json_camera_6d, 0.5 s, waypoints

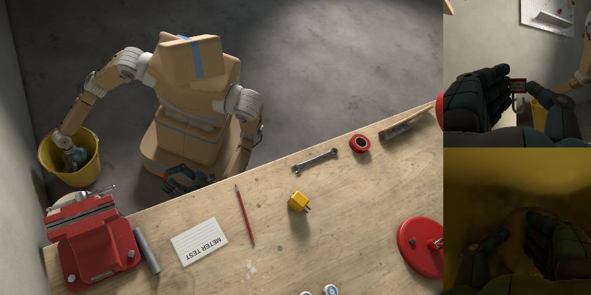R -755 129 1743, 13 64 75, -92 37 -15, 31, tips 0 -29 180, 43 28 183, 14 28 183, -14 28 183, -43 28 183. L -214 134 1308, -87 -23 -44, -3 -87 50, 32, tips 0 33 179, 43 -26 183, 14 -26 183, -14 -26 183, -43 -26 183. Camera 1707, 13 -50 -86
{"right": {"position": [-0.755, 0.129, 1.743], "rotation": [0.377, 0.669, -0.640, -0.917, 0.369, -0.153], "gripper": 0.031, "thumb": [0.000, -0.029, 0.180], "index": [0.043, 0.028, 0.183], "middle": [0.014, 0.028, 0.183], "ring": [-0.014, 0.028, 0.183], "little": [-0.043, 0.028, 0.183]}, "left": {"position": [-0.214, 0.134, 1.308], "rotation": [0.493, -0.444, -0.748, -0.026, -0.867, 0.497], "gripper": 0.032, "thumb": [0.000, 0.033, 0.179], "index": [0.043, -0.026, 0.183], "middle": [0.014, -0.026, 0.183], "ring": [-0.014, -0.026, 0.183], "little": [-0.043, -0.026, 0.183]}}

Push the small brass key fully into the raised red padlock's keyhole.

{"right": {"position": [-0.773, 0.110, 1.738], "rotation": [0.335, 0.754, -0.565, -0.942, 0.282, -0.182], "gripper": 0.030, "thumb": [0.000, -0.030, 0.181], "index": [0.043, 0.027, 0.183], "middle": [0.014, 0.027, 0.183], "ring": [-0.014, 0.027, 0.183], "little": [-0.043, 0.027, 0.183]}, "left": {"position": [-0.214, 0.134, 1.307], "rotation": [0.496, -0.442, -0.747, -0.026, -0.868, 0.496], "gripper": 0.018, "thumb": [0.000, 0.010, 0.173], "index": [0.043, -0.014, 0.180], "middle": [0.014, -0.012, 0.178], "ring": [-0.014, -0.011, 0.178], "little": [-0.043, -0.013, 0.180]}}
